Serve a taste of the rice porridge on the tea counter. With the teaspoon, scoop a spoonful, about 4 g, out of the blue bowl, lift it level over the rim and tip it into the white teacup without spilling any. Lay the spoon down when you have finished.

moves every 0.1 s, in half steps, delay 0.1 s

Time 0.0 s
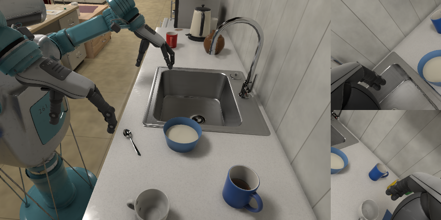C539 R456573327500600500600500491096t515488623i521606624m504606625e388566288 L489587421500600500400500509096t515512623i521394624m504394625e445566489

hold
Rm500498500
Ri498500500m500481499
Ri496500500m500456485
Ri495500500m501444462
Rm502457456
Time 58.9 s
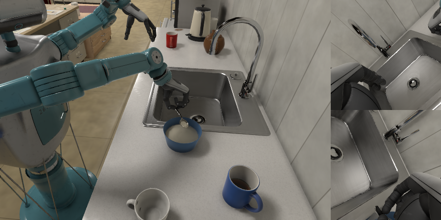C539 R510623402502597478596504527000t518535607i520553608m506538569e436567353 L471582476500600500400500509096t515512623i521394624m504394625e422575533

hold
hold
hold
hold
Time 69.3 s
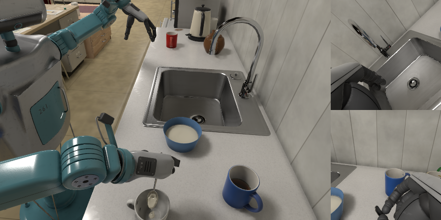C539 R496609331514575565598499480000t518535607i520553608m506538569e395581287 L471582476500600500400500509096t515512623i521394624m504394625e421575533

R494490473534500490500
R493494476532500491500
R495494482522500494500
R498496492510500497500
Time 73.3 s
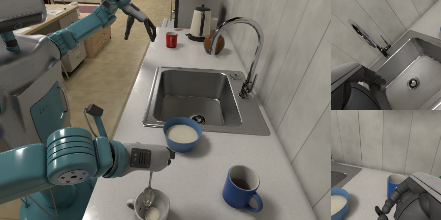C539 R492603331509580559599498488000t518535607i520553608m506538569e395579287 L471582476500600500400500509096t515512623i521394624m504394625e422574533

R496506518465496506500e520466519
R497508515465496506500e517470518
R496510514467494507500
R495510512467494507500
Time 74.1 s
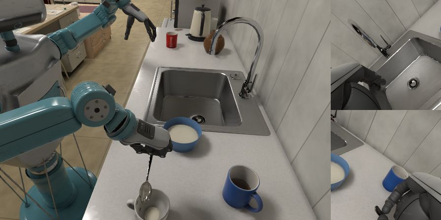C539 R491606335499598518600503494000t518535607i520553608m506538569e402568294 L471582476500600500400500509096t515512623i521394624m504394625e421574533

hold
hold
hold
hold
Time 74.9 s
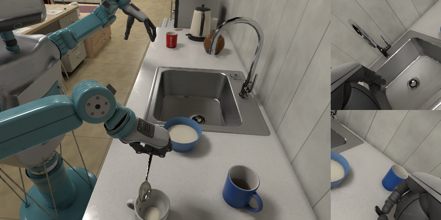C539 R491607335499599516600503493000t518535607i520553608m506538569e402568295 L471582476500600500400500509096t515512623i521394624m504394625e421574533

R487514537495490498500
R480518555492484498500
R477524573488478495500
R472530585486476496500e517486518
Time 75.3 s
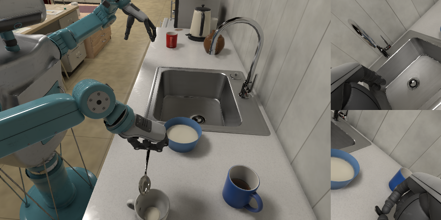C539 R488609342498599513600501501000t518535607i520553608m506538569e403568295 L471582476500600500400500509096t515512623i521394624m504394625e421574533

R469534591486474496500e522484522
R466534590485472494500e526486526
R467538588485472494500
R470544581486474496500
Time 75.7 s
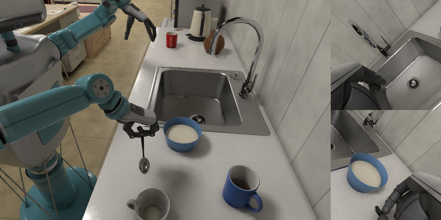C539 R482616360501600502598499520000t518535607i520553608m506538569e408565300 L471581476500600500400500509096t515512623i521394624m504394625e421574533

R476550571489478497500
R479554560490482499500
R483558547492486498500
R487560537495490498500
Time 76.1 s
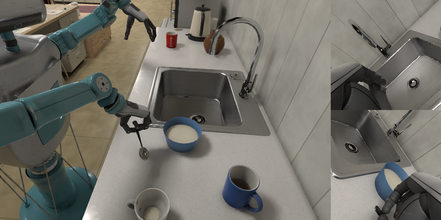C539 R476626375503600493593499535000t518535607i520553608m506538569e416565307 L471582476500600500400500509096t515512623i521394624m504394625e421574533

R491560528497492499500
R495556519497494499500e523516519
R496542514e517512513
R496526509499498498500
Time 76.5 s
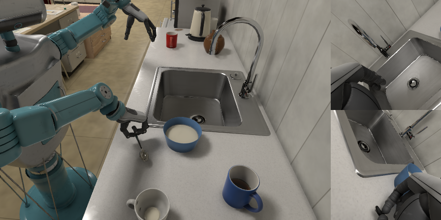C539 R474639381505599490591500541000t518535607i520553608m506538569e422569311 L471582476500600500400500509096t515512623i521394624m504394625e421574533

R498512504
hold
hold
hold
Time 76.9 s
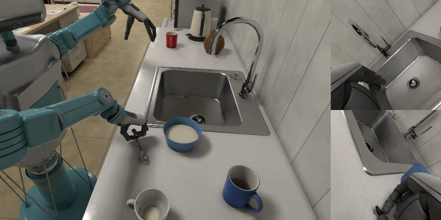C539 R474642382506599490591499542000t518535607i520553608m506538569e423571312 L471582476500600500400500509096t515512623i521394624m504394625e421574533

hold
hold
hold
hold
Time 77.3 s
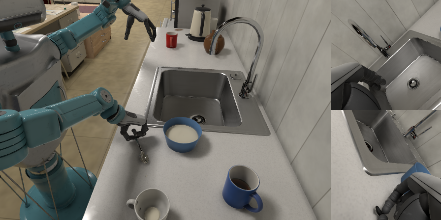C539 R474642382506599490591499542000t518535607i520553608m506538569e423571312 L471582476500600500400500509096t515512623i521394624m504394625e421574533

R502504499
R502508499
R500512500
R500512500
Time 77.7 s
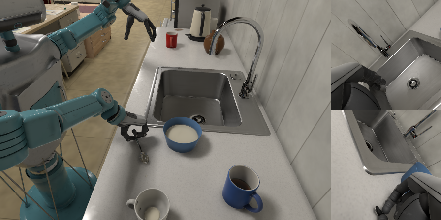C539 R474643382506599490591499542000t518535607i520553608m506538569e423571312 L471582476500600500400500509096t515512623i521394624m504394625e421574533

R499512498
R501512497498500501500
R500500500500500500500
hold
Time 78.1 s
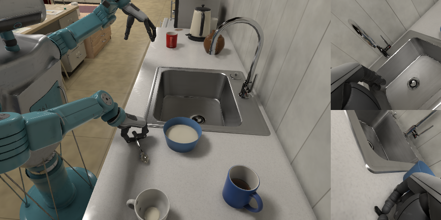C539 R474645382506599490591499542000t518534607i520553608m506538569e424572312 L471581476500600500400500509096t515512623i521394624m504394625e421574533

Ri500497498
hold
hold
hold
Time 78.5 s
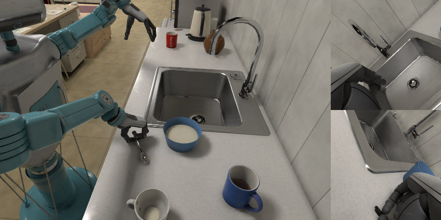C539 R474645382506599490591499542000t518535607i519553608m506538569e424572312 L471582476500600500400500509096t515512623i521394624m504394625e421574533

hold
hold
hold
hold
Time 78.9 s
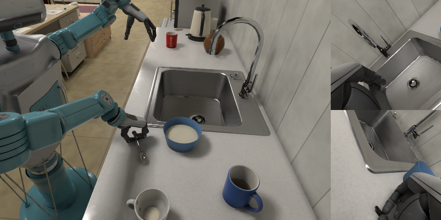C539 R474645382506599490591499542000t518535607i519553607m506538569e424572312 L471582476500600500400500509096t515512623i521394624m504394625e421574533

hold
Rt500501499i500499499
Rt500499500i500501500
hold
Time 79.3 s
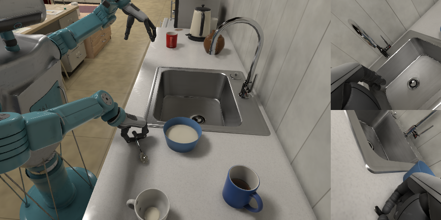C539 R474645382506599490591499542000t518535607i519553607m506538569e424572312 L471582476500600500400500509096t515512623i521394624m504394625e421574533

Rt500498500i500502500
Rt500497500i499503500
Rt500495500i499507500m500501501
Rt499491500i498512500m500503503
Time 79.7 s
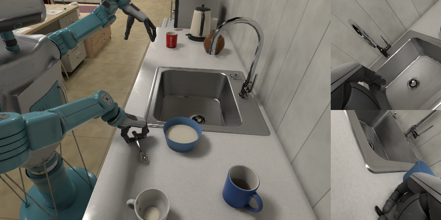C539 R474645382506599490591499542000t518533607i519555607m506538569e424572312 L471582476500600500400500509096t515512623i521394624m504394625e421574533

Rt499492501i499512500m501503502
Rt499496500i499508500m501503503
Rm500503503
Rt500500499
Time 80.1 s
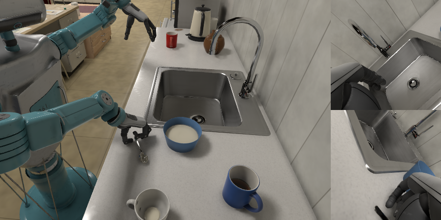C539 R474645382506599490591499542015t517524607i517568607m506541571e424572312 L471582476500600500400500509096t515512623i521394624m504394625e421574533

Rm500502502
hold
hold
hold
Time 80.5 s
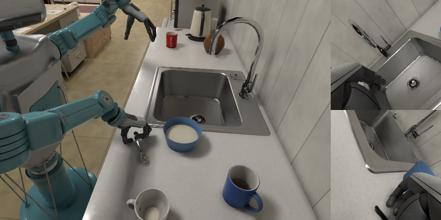C539 R474645382506599490591499542016t517525606i517569607m506543574e424572312 L471582476500600500400500509096t515512623i521394624m504394625e421574533

hold
R500494500
R500486500
R500474500
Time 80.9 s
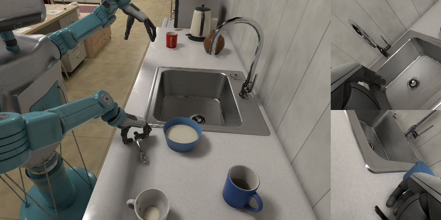C539 R474644382506599490591499542016t517525606i517569607m506543574e423572312 L471582476500600500400500509096t515512623i521394624m504394625e421574533

R497460499
R489448501498500501500
R481440504
R473436506
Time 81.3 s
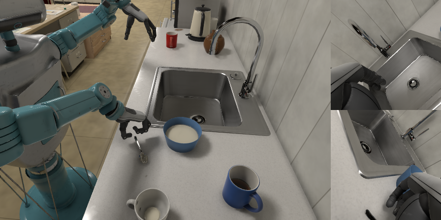C539 R473637382506599489591499542017t517525606i517569607m506543574e421568311 L471582476500600500400500509096t515512623i521394624m504394625e421574533

R465434508
R465442508
R471452505e477466497
R481466504
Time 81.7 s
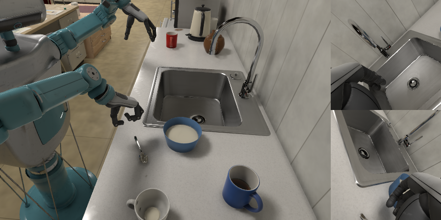C539 R467623383506599489591499542017t517525606i517569607m506543574e417561310 L471582476500600500400500509096t515512623i521394624m504394625e421574533

R488478502
R494488501
hold
hold
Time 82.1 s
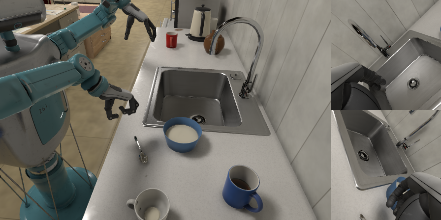C539 R464618384505599489591500542017t517525606i517569607m506543574e414557310 L471582476500600500400500509096t515512623i521394624m504394625e421574533

hold
hold
hold
hold
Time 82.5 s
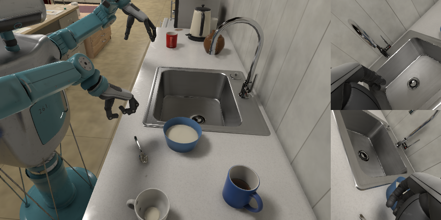C539 R464618384505599489591500542017t517525606i517569607m506543574e414557310 L471582476500600500400500509096t515512623i521394624m504394625e421574533

hold
hold
hold
hold
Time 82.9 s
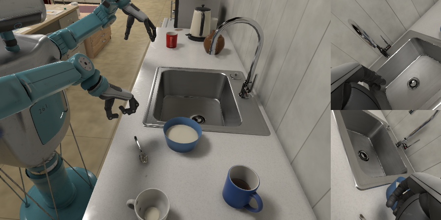C539 R464618384505599489591500542017t517525606i517569607m506543574e414557310 L471582476500600500400500509096t515512623i521394624m504394625e421574533

hold
hold
hold
hold
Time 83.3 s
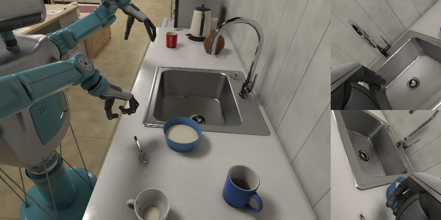C539 R464618384505599489591500542017t517525606i517569607m506543574e414557310 L471582476500600500400500509096t515512623i521394624m504394625e421574533

hold
hold
hold
hold
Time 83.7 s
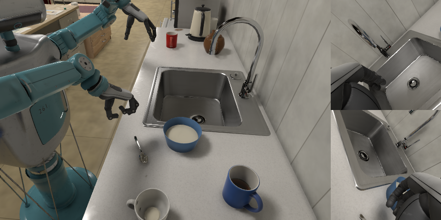C539 R464618384505599489591500542017t517525606i517569607m506543574e414557310 L471582476500600500400500509096t515512623i521394624m504394625e421574533

done
